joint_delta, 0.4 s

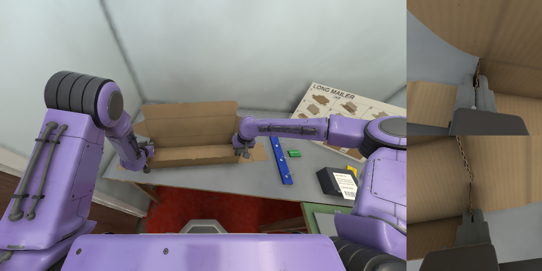R joints 105 42 54 106 -67 -72 76, 480 -184 75, 3 0 -100, 7 -100 1, 1. L joints 123 -8 -9 121 -19 56 1, 532 288 65, 77 5 -64, 6 -100 -1, 6. Torso joints 778. Base. Head 0 53. Camera 124 -1 686, 61 0 -80, 0 -100 0

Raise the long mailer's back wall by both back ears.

R499499500500493504503499 L452480493502497615465494 B500500500
